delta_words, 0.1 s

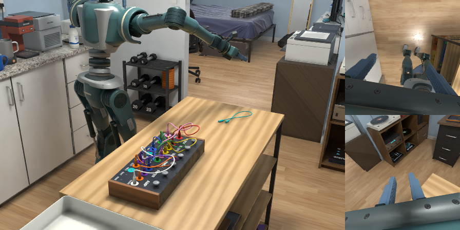R 375 535 1942, 79 50 34, 40 -1 -92, 28. L -342 355 2456, 0 100 0, 74 0 -67, 110. Base. Camera 1621, 0 41 91, 100 -1 0

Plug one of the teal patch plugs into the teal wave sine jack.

R right 15 down 17 near 25 tipnear 5 cw 4 L right 0 B500500500
